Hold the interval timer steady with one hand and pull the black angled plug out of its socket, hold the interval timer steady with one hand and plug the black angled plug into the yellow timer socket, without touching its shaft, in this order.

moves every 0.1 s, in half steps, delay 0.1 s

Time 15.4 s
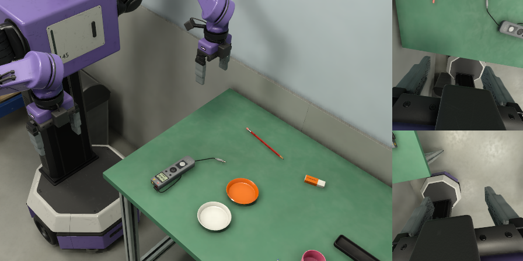C545 R425705442500600500432500427094e346678446 L522707519500600500432500427094e482628590

hold
R502502501504498501500 L496502495500504500500
R503508502509494501494 L492508484501512498495
R508518503519490501500 L482518467502528497500
R514530505528484503490 L472528446506546495496
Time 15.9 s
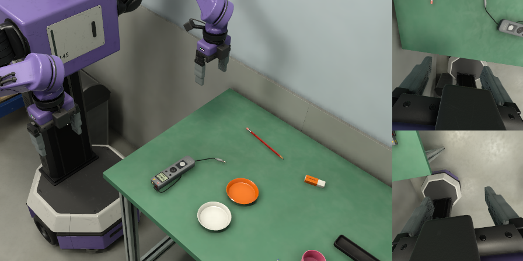C545 R425706442500600503433502426094e346678446 L521708518501600500428501430089e483629589

R518538506536482504500 L465536433507558493500
R518540506539482504496 L460542425510564493496
R521538505539484504500 L460544422510566493500
R523538506539486501495 L460546422509568494496
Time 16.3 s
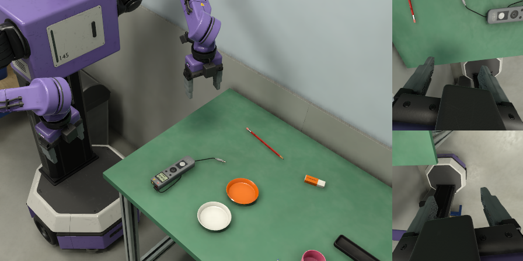C545 R428712443496597525441518421080e350680444 L515715506506600505408507461081e483632579

R524538507539488501500 L459548424511568495500
R525538506537492500496 L460552425512566497496
R526536504534494500500 L462554426512566497500
R526534501532496501496 L464556427512566497496
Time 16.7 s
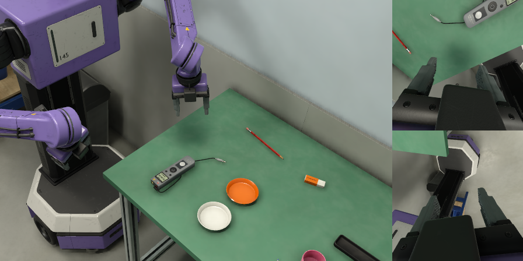C545 R433719444492588548447537424071e357683443 L507724492511599509401511503073e483641566

R528534503530498499500 L466560431514568498500
R529532504530502497496 L469564433517566497496
R532532503528504495500 L474570440518566498500
R533532502527506497495 L478576445517564500500e488590442
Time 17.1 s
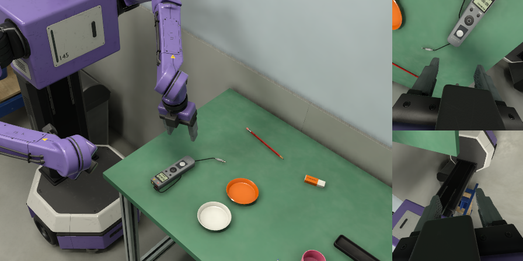C545 R438725444493577564448552432063e364687443 L501735479517598513411510545065e481653552

R533530502523506495500 L486576461514556500500e491580457
R533528502522508494500 L496570478510542500497e497564470
R530522502517508493500 L503554490506526499500
R522518501513508495500 L505536496
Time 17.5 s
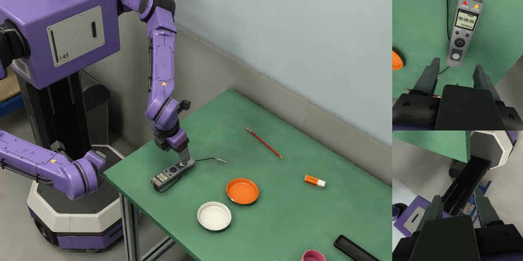C545 R444731444498566575447563443058e371692443 L499748472521596516430504572062e479668543

R513510502 L504518501501504498500
L502508501
R502500501
hold
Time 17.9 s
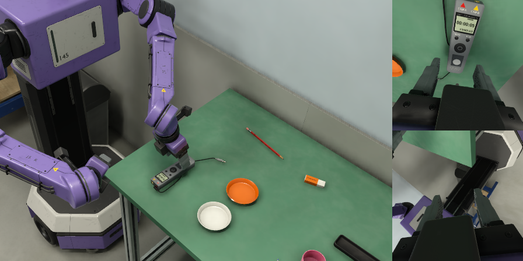C545 R447733445501563578447566447058e373695443 L499752472522596516433503574062e479672542

hold
R502500501500500500496 L502502501
R509500501502504497500 L503514502
R521500505504508491494 L508528506
R540504506506514482500 L511544508
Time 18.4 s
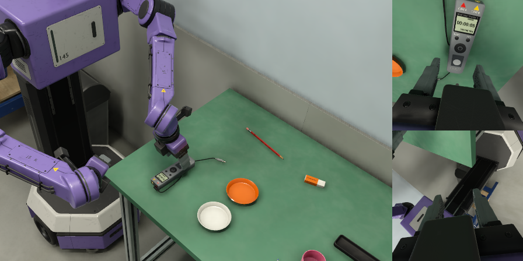C545 R447733445502562578447567448054e373695443 L500753472523596516433503574062e479672542

R554508507509518474493 L513550509
R563514508509522470500 L511542508
R566516508511526468493 L508528506498500499484
R566520508512528467500 L505514503
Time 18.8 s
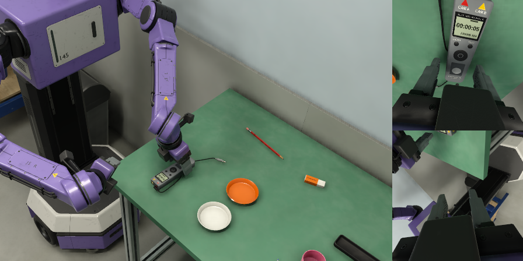C545 R456734446518557580452576456041e373700444 L502761474522596516433503574062e480676542

R563524505510528465494 L500506503500500500460
R560530506510528465500 L500502500500500500460
R556532504509528467493 L500500500500500500490
R553536506509528467500 L500500500500500500490
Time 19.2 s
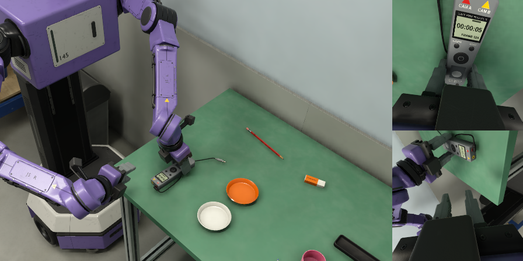C545 R467738447542546579463587469028e371709445 L502763474523596516433504574039e481676542

R550538506506528467500 L500500500499500502490
R543540509506528467500 L500496500497500505500
R539538511507526470500 L500492503490500510500
R531534512505520479500 L502488504484500518500
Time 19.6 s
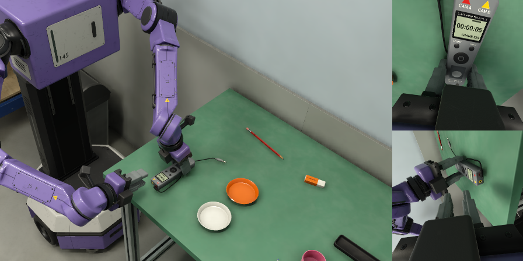C545 R477745448562532572477595478021e369719448 L502763474522596515433504574039e481676542

R523528512503514485497 L502482504477500525500
R515520510500508493497 L503484502478500524500
R509514509 L503486502483500517500
R504506505 L500492500490500510500
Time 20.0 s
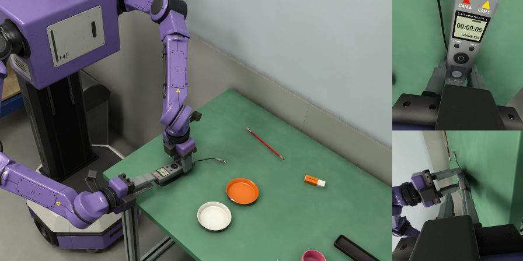C545 R481751450572523566485597482018e367725451 L503760474509599503432504573039e488670548

L500496500497500505500
hold
hold
hold
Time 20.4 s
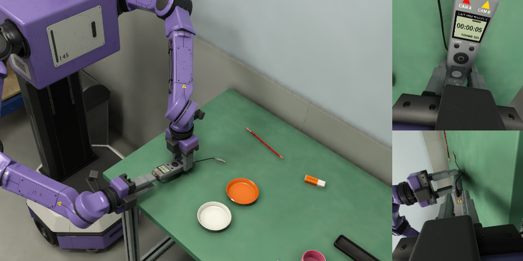C545 R482752451572523565485597482018e368726452 L503759474505600500432504573039e491669551

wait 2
R508502506
R515504510500500500497
R520504517
R520504517500498500500
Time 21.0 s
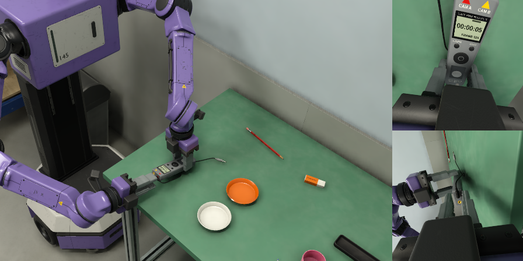C545 R483752452572523565485597482015e369726452 L503759474505600500432504573039e491670550

R517504514
R510504510
hold
R502500501
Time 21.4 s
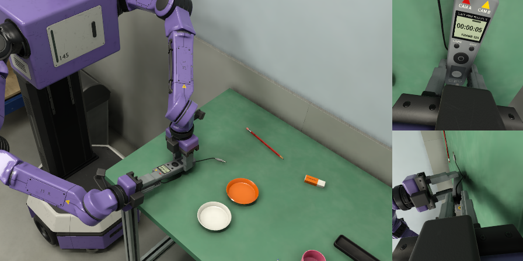C545 R486753455571523566486597482015e371727453 L503760475505600500432504573039e491670550

R502500501500500500497
hold
hold
R499498502500500500488
